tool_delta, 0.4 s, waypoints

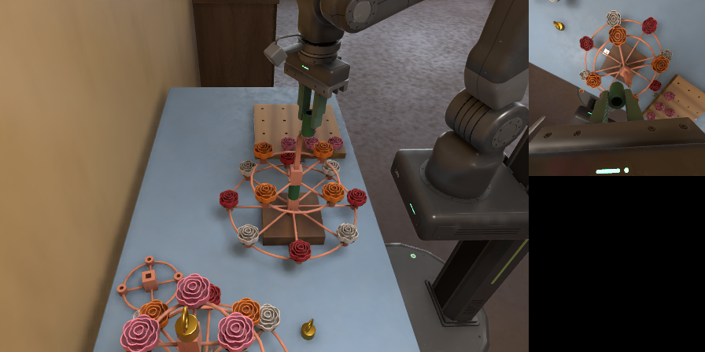R 94 397 593, 0 100 0, -62 0 79, 24. Base. Camera 727, 1 68 73, 100 -2 0

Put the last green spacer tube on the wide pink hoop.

R495525503500500500495 B500500500
